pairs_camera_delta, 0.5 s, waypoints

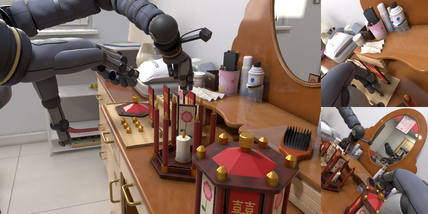R -95 -2 435, 30 69 66, 53 -69 48, 96, tips 15 -12 123, 21 106 124, 4 106 125, -13 107 122, -28 104 102. L 77 -56 936, 14 92 37, -27 39 -88, 24, tips 15 -27 124, 24 -67 126, 6 -66 126, -10 -41 63, -22 -39 56. Base. Camera 462, 1 -95 -32

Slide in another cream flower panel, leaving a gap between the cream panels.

R: position x=+0 y=+0 z=+1 rotation rx=-0.1 ry=+0.0 rz=+0.0 thumb thumb_x=+0 thumb_y=+0 thumb_z=+0 | L: position x=-13 y=-20 z=+75 rotation rx=+4.5 ry=+25.9 rz=+18.6 thumb thumb_x=+0 thumb_y=+0 thumb_z=+0 index index_x=+0 index_y=+0 index_z=+0 middle middle_x=+0 middle_y=+0 middle_z=+0 ring ring_x=+0 ring_y=+1 ring_z=+3 little little_x=+1 little_y=+0 little_z=+3 | base forward=+0 left=+0 turn_left=+0.0
